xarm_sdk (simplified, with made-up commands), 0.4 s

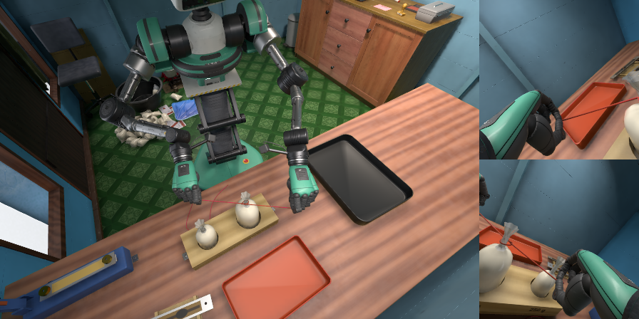R 654 -198 166, 44 3 -90, 89 -16 43, 0, tips 18 40 106, 19 51 108, 7 45 62, -10 43 56, -22 42 51. L 778 71 165, 39 -19 -90, -89 17 -42, 0, tips 18 -41 107, 19 -51 108, 7 -45 63, -10 -43 56, -22 -42 51. Base. Camera 1000 -140 796, -59 15 -80, 31 95 -5
right.set_servo_cartesian([653.9, -197.8, 166.1, 154.6, -5.6, 82.7])
right.set_gripper_position(0)
right.move_thumb(17.7, 40.5, 106.3)
right.move_index(19.4, 50.8, 108.1)
right.move_middle(6.7, 44.8, 62.4)
right.move_ring(-10.0, 43.2, 56.2)
right.move_little(-21.6, 42.0, 51.3)
left.set_servo_cartesian([777.7, 70.9, 165.3, -155.1, -6.0, -103.7])
left.set_gripper_position(0)
left.move_thumb(17.6, -41.3, 106.9)
left.move_index(19.1, -51.1, 108.3)
left.move_middle(6.8, -44.6, 62.6)
left.move_ring(-9.9, -43.1, 55.9)
left.move_little(-21.6, -42.0, 51.3)
base.move(0.0, 0.0, 0.0)

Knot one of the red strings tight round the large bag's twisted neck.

right.set_servo_cartesian([651.9, -202.7, 166.2, 154.7, -5.5, 82.6])
right.move_thumb(20.6, 58.7, 93.1)
right.move_index(23.2, 33.6, 94.5)
right.move_middle(6.6, 44.6, 63.2)
right.move_ring(-10.1, 43.3, 55.9)
right.move_little(-21.8, 41.9, 51.7)
left.set_servo_cartesian([778.8, 74.2, 165.4, -155.1, -5.7, -103.3])
left.move_thumb(20.5, -60.8, 92.7)
left.move_index(23.5, -33.3, 94.1)
left.move_middle(6.7, -44.6, 62.5)
left.move_ring(-10.0, -43.2, 55.5)
left.move_little(-21.5, -41.8, 51.0)
base.move(-0.1, 0.0, 0.0)
